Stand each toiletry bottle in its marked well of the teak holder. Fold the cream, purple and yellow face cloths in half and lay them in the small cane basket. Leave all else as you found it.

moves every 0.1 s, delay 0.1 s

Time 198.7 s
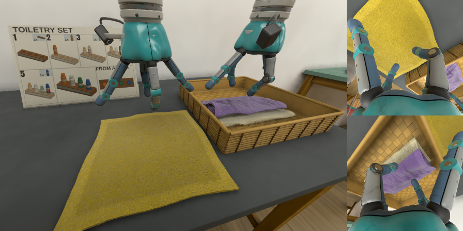C532 R541526320498600507464493593043t500472623i597500608m500528623r408500612e605465278 L489526307499600507464493593043t500528623i592500612m500472623r408500612e422452308 E510532

R453507475496499499500e467502513 L455508474496500499500
R456510476496500499500 L458510475496500500500
R462512479 L464512479497500500500
R475514486498500500500 L476514486498500500500
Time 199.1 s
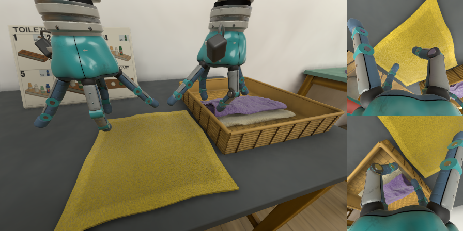C532 R520532309500600501464499593043t500472623i597500608m500528623r408500612e588468285 L468532296500600501464499593043t500528623i592500612m500472623r408500612e400454302 E510532

R487513493 L487513492
R496509497 L495508496
R499503498 L498503498
hold
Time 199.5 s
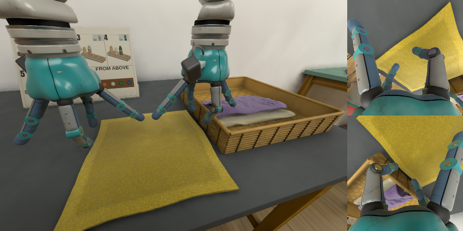C532 R516536307500600500463500593043t500472623i597500608m500528623r408500612e585471285 L465536294500600500464500593043t500528623i592500612m500472623r408500612e397456301 E510532

hold
hold
hold
hold
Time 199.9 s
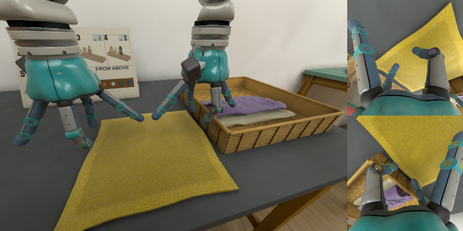C532 R516536307500600500463500593043t500472623i597500608m500528623r408500612e585471285 L464536294500600500464500593043t500528623i592500612m500472623r408500612e397457301 E510532

R499506497501503498500 L501505503500502500500
R499513495502505495500 L502512506500505500500e503505503
R499518495501505495500 L501517505500505500500e505508504
R500518496501504496500 L501517504500504500500
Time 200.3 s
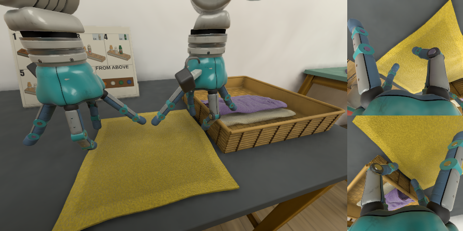C533 R516540306505600501469500595043t500472623i597500608m500528623r408500612e582472286 L465540296500600500469500595043t500528623i592500612m500472623r408500612e399458302 E510532

R500517498 L501517501
R499518498 L500517499
R500514500 L500513499
R501510500 L500510499
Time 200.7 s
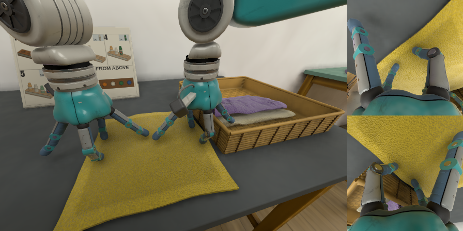C532 R516548305507600502470500595043t500472623i597500608m500528623r408500612e581477285 L465548296500600500470500596043t500528623i592500612m500472623r408500612e400464303 E510532

R500504499 L500505499
hold
hold
R500501499t500503500m500497500 L499503500t500495499i504500497m500507499r496500497
